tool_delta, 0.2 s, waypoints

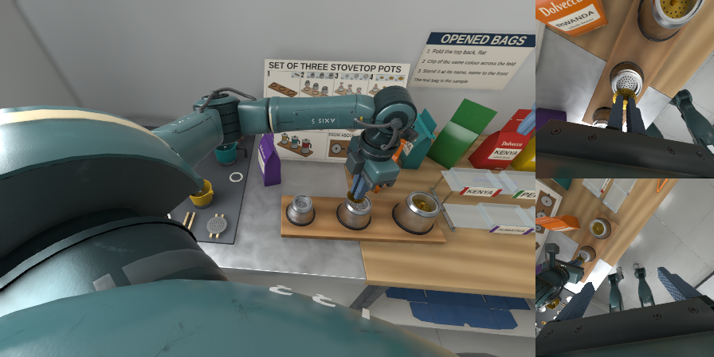R 355 161 199, 0 100 0, 71 0 -71, 110. L 206 416 349, 1 100 0, 20 0 -98, 8. Base. Head 45 47. Camera 537, 0 73 68, 100 0 0

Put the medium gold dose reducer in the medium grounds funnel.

R500500500 L514501509500501501493 B500500500
